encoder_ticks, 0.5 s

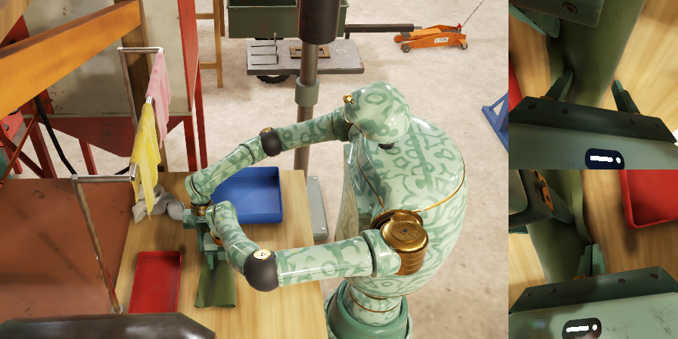R joints 69 17 -68 70 103 -92 -17, 555 -36 17, -1 37 -93, 100 0 -1, 2. L joints 93 13 -108 84 113 -84 7, 483 31 17, -1 0 -100, -100 0 1, 73. Torso joints 330. Base. Camera 403 972 1235, -1 -75 -66, -100 1 0
2836,2240,1275,2841,3218,1006,1851,2,3110,2191,822,3004,3333,1088,2124,73,330,0,0,2048

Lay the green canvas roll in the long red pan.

2837,2237,1276,2833,3217,1007,1846,0,3110,2191,822,3003,3334,1088,2123,73,330,0,0,2048
